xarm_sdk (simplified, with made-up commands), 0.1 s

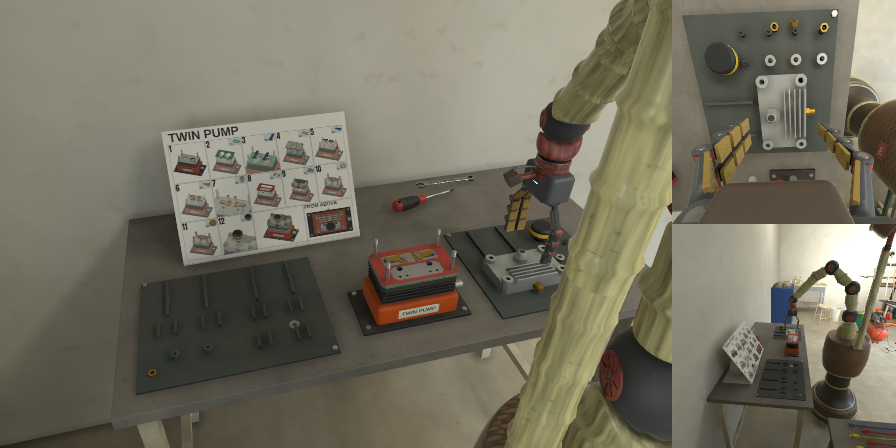R 533 -124 901, 0 1 -100, -99 -12 0, 106. Base. Camera -275 417 1582, 80 -12 -59, -15 -99 0
arm.set_servo_cartesian([533.2, -124.0, 901.4, -179.9, 0.6, -83.3])
arm.set_gripper_position(685)
base.move(0.0, 0.0, 0.0)

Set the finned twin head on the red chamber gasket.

arm.set_servo_cartesian([537.6, -152.5, 881.6, -180.2, 0.2, -82.8])
base.move(0.1, -0.1, 0.0)
